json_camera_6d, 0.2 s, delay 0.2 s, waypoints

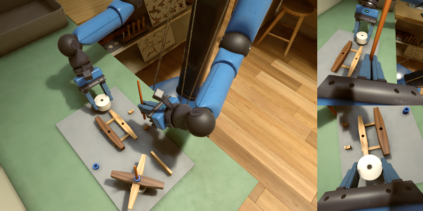R -212 -14 791, 35 82 46, -75 54 -38, 55. L -48 4 685, -68 -17 71, 63 -63 45, 7. Base. Camera 724, 4 -54 -84
{"right": {"position": [-0.212, -0.014, 0.791], "rotation": [0.562, 0.216, -0.799, -0.752, 0.536, -0.384], "gripper": 0.055}, "left": {"position": [-0.048, 0.004, 0.685], "rotation": [-0.376, -0.754, -0.539, 0.629, -0.634, 0.449], "gripper": 0.007}, "base": [0.000, 0.000, 0.000]}

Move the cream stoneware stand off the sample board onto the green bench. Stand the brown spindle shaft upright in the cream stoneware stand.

{"right": {"position": [-0.140, -0.028, 0.782], "rotation": [0.773, -0.025, -0.634, -0.396, 0.762, -0.513], "gripper": 0.040}, "left": {"position": [-0.025, 0.004, 0.680], "rotation": [-0.315, -0.706, -0.635, 0.575, -0.674, 0.464], "gripper": 0.000}, "base": [0.000, 0.000, 0.000]}
